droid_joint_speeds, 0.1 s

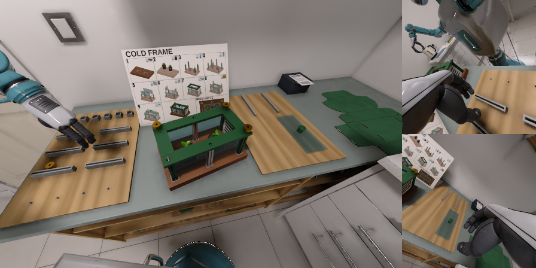R joints 91 83 -33 114 92 -98 24, 433 -410 1113, 0 0 -100, 100 10 0, 33, tips 15 23 125, 24 71 125, 6 71 125. L joints 92 82 -71 99 127 -95 -84, 401 386 946, 1 -1 -100, 25 97 -1, 35, tips 15 -22 124, 24 -72 125, 7 -72 125. Torso joints 206. Base. Head 6 49. Camera 190 8 1256, 66 7 -75, 10 -100 0

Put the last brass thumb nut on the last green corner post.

[0.00, 0.00, 0.00, 0.00, 0.00, 0.00, 0.00, 0.66, 0.000, 0.000, 0.000, 0.000, 0.000, 0.000, 0.000, 0.000, 0.000, -0.29, 0.46, -0.10, -0.28, 0.00, 0.26, -0.33, 0.64, 0.000, 0.000, 0.000, 0.000, 0.000, 0.000, 0.000, 0.000, 0.000, 0.000, 0.000, 0.000, 0.00, 0.00, 0.00]
